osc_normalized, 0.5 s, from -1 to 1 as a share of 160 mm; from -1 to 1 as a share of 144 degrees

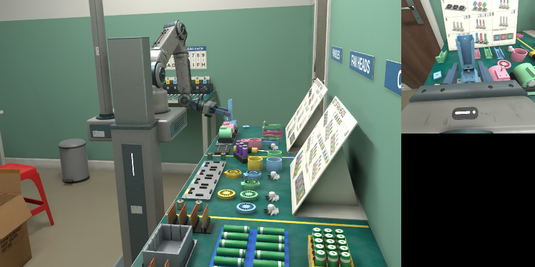R 337 -300 911, -1 -97 -26, -100 1 0, 46. Base. Camera -1531 -552 1285, 95 20 -24, 20 -98 -4

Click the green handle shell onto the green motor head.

[0.273, 0.287, 0.104, 0.073, -0.054, 0.015, 0.17, 0.000, 0.000, 0.000]
